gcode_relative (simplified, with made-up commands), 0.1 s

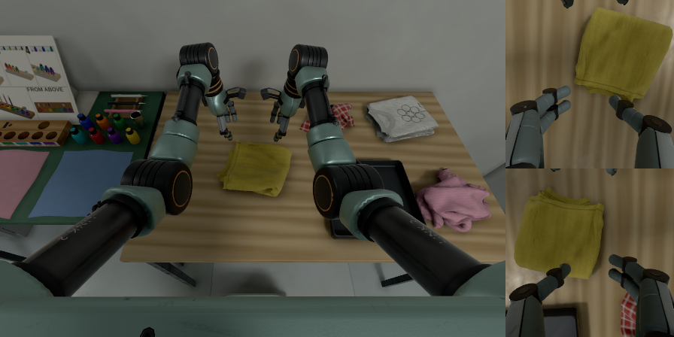R 635 -75 932, 1 22 -97, 100 -3 0, 55, tips 0 -37 146, 12 36 147, -12 36 147. L 639 71 933, 0 -23 -97, -100 2 0, 55, tips 0 37 145, 12 -36 147, -12 -36 147. Base. Head 0 57. Camera 125 1 1498, 54 0 -84, 0 -100 0

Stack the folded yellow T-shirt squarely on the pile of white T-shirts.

T1 G91 G1 X0.0 Y0.0 Z0.0 A0.0 B0.0 C0.0 S55.9
T2 G91 G1 X0.0 Y0.0 Z0.0 A0.0 B0.0 C0.0 S55.5
M100 (base) -0.2 22.5 -2.7
